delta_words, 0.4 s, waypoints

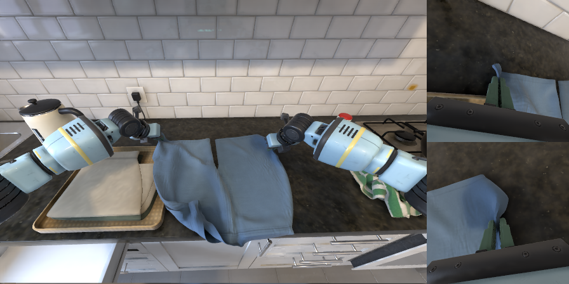R 254 479 494, -7 88 46, 99 0 15, 10. L -235 449 527, 21 79 57, 97 -21 -7, 3. Base. Head 0 42. Camera 1413, 0 67 74, 100 0 0

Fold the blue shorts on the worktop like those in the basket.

R right 17 up 36 away 5 tipaway 1 close 4 L up 1 tipaway 0 close 3 B500500500
